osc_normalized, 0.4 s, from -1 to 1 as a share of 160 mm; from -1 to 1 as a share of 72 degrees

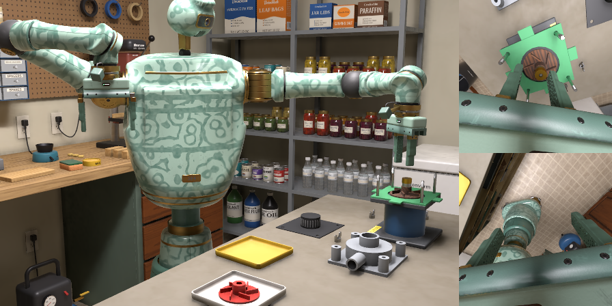R 362 -242 332, 0 0 -100, 0 -100 0, 110. L 459 540 226, 0 -1 -100, -100 -9 0, 41. Base. Camera 1692 -227 493, -96 22 -18, 22 98 0

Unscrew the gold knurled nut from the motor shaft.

[0.000, 0.000, 0.000, 0.000, 0.000, 0.000, -1.00, -0.115, 0.143, -0.138, -0.003, 0.002, -0.247, 0.26, 0.000, 0.000, 0.000]
